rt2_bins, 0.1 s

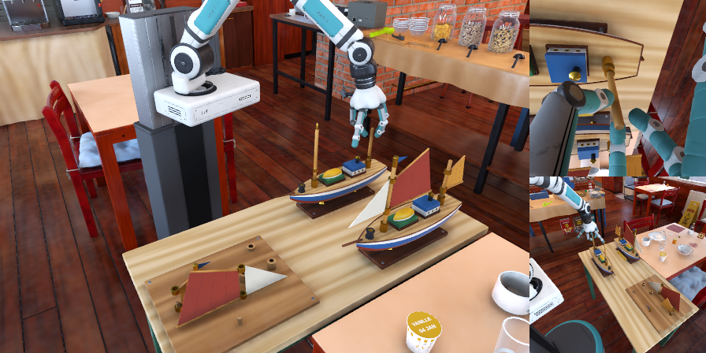R 605 266 200, 20 11 -97, 88 42 23, 25, tips 0 -20 146, 111 -36 130, 12 16 147, -12 17 147, -113 -37 129. Base. Camera 1147 -763 713, -60 61 -51, 72 70 -2

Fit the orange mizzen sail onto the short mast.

0 128 127 140 128 128 128 215 128 128 128 128 128 128 128 128 128 128 128 128 128 128 128 128 128 128
